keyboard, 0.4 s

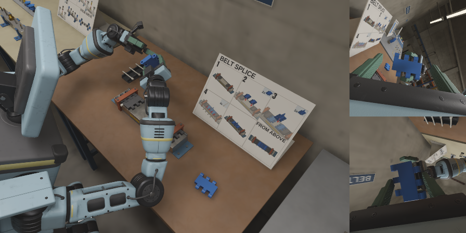R -86 630 805, -14 10 99, -81 57 -17, 66. L -106 615 867, 73 -5 -68, -46 -78 -43, 110. Base. Camera 1789, 0 76 65, 100 0 0

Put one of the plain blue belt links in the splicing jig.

R> x12 L> d2 f2 s13
